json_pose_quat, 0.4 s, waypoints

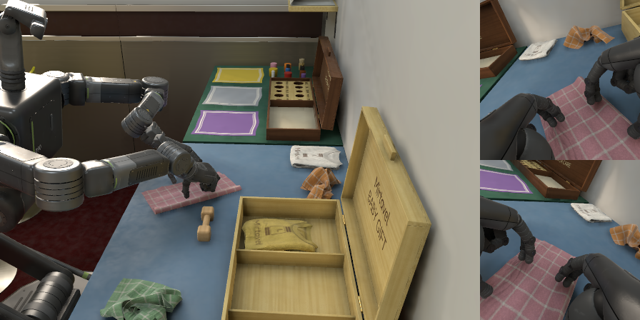R 563 -27 834, -18 27 -94, 75 66 4, 60, tips 15 9 124, 24 84 125, 6 84 125, -10 40 66, -21 39 60. L 511 47 835, 20 -26 -94, -88 -48 -6, 60, tips 15 -10 124, 24 -84 125, 6 -85 125, -9 -40 66, -21 -39 60. Base. Camera 792 -1196 1561, -8 88 -47, 100 8 -1
{"right": {"position": [0.563, -0.027, 0.834], "rotation": [0.142, -0.404, -0.899, -0.088], "gripper": 0.060, "thumb": [0.015, 0.009, 0.124], "index": [0.024, 0.084, 0.125], "middle": [0.006, 0.084, 0.125], "ring": [-0.010, 0.040, 0.066], "little": [-0.021, 0.039, 0.060]}, "left": {"position": [0.511, 0.047, 0.835], "rotation": [0.061, 0.845, -0.508, 0.156], "gripper": 0.060, "thumb": [0.015, -0.010, 0.124], "index": [0.024, -0.084, 0.125], "middle": [0.006, -0.085, 0.125], "ring": [-0.009, -0.040, 0.066], "little": [-0.021, -0.039, 0.060]}, "base": [0.000, 0.000, 0.000]}

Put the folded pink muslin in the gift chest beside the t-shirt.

{"right": {"position": [0.562, -0.026, 0.820], "rotation": [0.140, -0.401, -0.901, -0.089], "index": [0.024, 0.085, 0.125], "ring": [-0.010, 0.040, 0.065]}, "left": {"position": [0.510, 0.047, 0.820], "rotation": [0.064, 0.844, -0.511, 0.151]}}
